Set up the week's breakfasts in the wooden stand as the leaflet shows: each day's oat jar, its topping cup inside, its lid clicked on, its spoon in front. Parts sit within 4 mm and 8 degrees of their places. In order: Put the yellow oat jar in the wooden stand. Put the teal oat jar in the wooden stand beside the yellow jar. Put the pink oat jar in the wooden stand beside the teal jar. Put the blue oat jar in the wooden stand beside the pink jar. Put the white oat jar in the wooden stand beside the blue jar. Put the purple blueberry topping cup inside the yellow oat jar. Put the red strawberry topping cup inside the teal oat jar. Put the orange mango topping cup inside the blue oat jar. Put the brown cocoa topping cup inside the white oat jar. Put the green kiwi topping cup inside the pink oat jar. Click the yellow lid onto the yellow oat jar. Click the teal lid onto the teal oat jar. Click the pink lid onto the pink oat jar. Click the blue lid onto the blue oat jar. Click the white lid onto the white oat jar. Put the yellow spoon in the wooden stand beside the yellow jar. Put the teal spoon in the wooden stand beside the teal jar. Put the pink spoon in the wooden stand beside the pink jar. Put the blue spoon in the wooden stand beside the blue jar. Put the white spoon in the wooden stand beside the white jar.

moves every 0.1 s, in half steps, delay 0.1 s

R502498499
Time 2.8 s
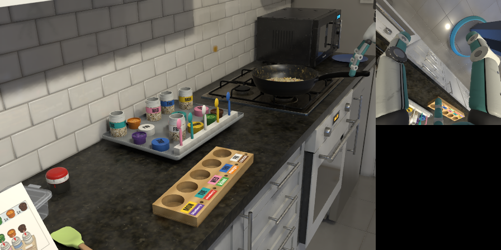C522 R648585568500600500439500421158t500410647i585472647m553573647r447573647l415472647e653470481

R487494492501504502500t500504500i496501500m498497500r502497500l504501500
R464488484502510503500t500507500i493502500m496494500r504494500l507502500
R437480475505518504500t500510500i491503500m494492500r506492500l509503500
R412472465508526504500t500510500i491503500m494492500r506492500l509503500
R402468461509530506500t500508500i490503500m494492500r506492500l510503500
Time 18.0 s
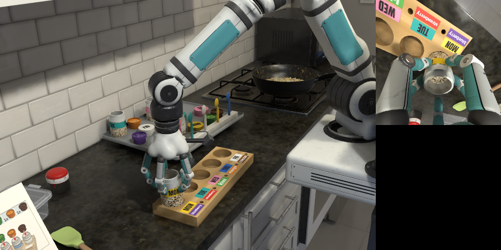C522 R484628477498600502419499442052t500465646i534489647m520528647r481526646l469489646e567507497

R511506503498500508500
R510506501498500508500i480507491r512484492
R507506500499500506500
R504508502499500503500
R504508502
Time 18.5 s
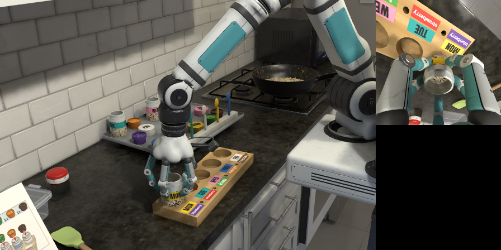C522 R486631477491600500419493442052t500465646i534489647m520528647r481527646l469489646e569506498

R503508501
R503508501
hold
hold
hold
Rt500509497i488505495m493488495r507490495l512504495
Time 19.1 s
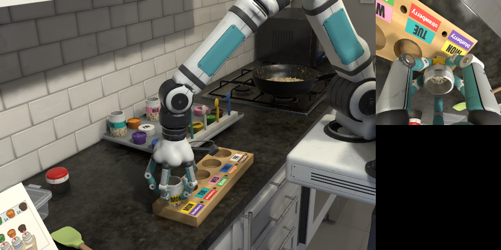C522 R486633477491600500419493442054t500464646i535488647m520529647r480527646l468489646e568507497

Rt500502499i498501499m499498499r501498499l502501499
Rt500499500i501500500m500501500r500501500l499500500
hold
R502496499500498500500t500499500m501500500r500501500
R502492499i501500500m501500500r499500500l499500500
R501476502t500496500i504499500m502503500r498503500l496499500
R500458504t500493500i508498500m505507500r494507500l491497500
R497448514t500491500i509497500m506508500r493509500l490497500
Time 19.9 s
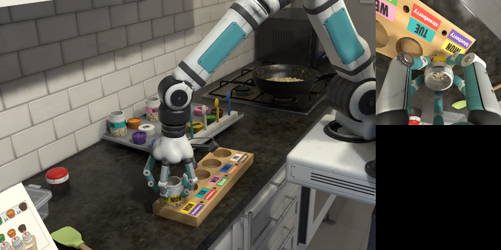C522 R485630477491600500419493441060t500461646i538488647m522531647r478530647l465488647e569506498

R490448530t500494500i506498500r495507500
R476454555501500502500
R463460580
R456464599
R453466605499500503500
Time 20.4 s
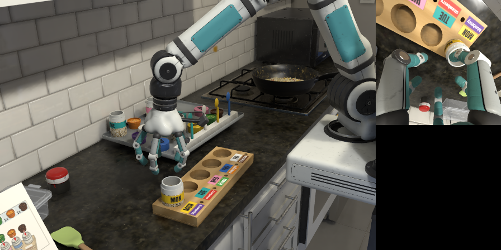C522 R479618492490600500419492441078t500453646i545485647m528538647r472538647l456486647e573504502

R451472606
R454476607
R452482608502500503500
R452488608
R452496608500500504500
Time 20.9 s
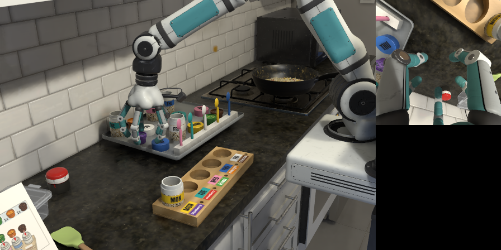C522 R464611521489599500420491441078t500453646i545485647m528538647r472538647l456485647e566507511

R449502607
R449504607500500504500
R449502607501500506500
R450500609
R452498608500500504500
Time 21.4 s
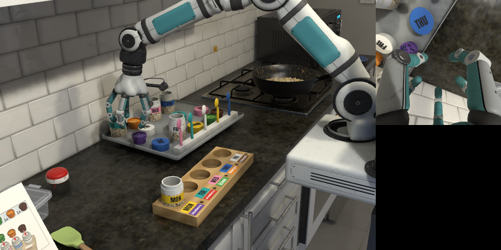C522 R450612551486599499420488441078t500453646i545485647m528538647r472538647l456485647e553517523

R453498610
R455496609502500503500
R461496600
R465494588
R473496574
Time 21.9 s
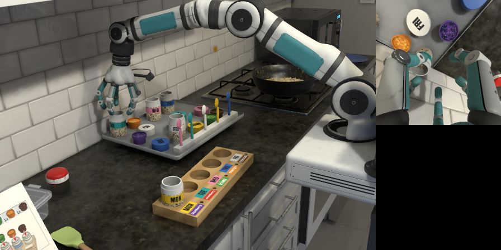C522 R437612580484599500421487441078t500453646i545485647m528538647r472538647l456485647e541536538

R481498557
R491496534500500504500
R498496515
hold
hold
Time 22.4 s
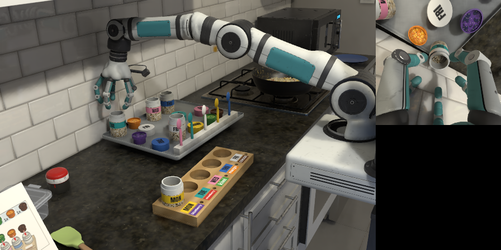C522 R433611591482598500421486441078t500453646i545485647m528538647r472538647l456485647e535552545

hold
hold
hold
R506496499
hold
hold
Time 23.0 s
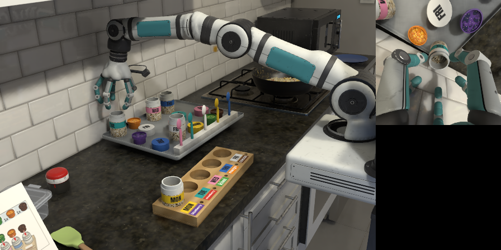C522 R433611590482598500421486441078t500453646i545485647m528538647r472538647l456485647e535551545

hold
R504522500t500502500i498501500m498498500r501498500l502501500
R505546497t500505500i495502500m497495500r503496500l505502500
R505562497m497495500r503496500
R504566500500500500500t500505500i495502500m497495500r503496500l505501500
